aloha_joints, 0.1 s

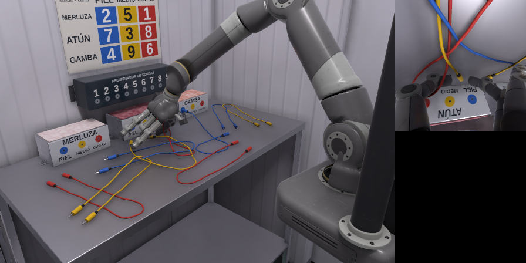R joints 8 33 29 100 -23 28 -86, 707 214 18, 39 26 -88, -29 94 15, 32, tips 0 -29 158, 30 118 163, 0 27 160, -30 125 157. Torso joints 682. Base. Camera -266 682 475, 76 -52 -39, -58 -82 -2
[0.134, 0.579, 0.512, 1.738, -0.397, 0.490, -1.497, 0.21, 0.000, -0.029, 0.158, 0.030, 0.118, 0.163, 0.000, 0.027, 0.160, -0.030, 0.125, 0.157, 0.682, 0.000, 0.000, 0.000]

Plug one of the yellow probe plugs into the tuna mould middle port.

[0.146, 0.564, 0.516, 1.735, -0.400, 0.513, -1.509, 0.21, 0.000, -0.028, 0.158, 0.030, 0.125, 0.156, 0.000, 0.027, 0.161, -0.030, 0.125, 0.156, 0.682, 0.000, 0.000, 0.000]
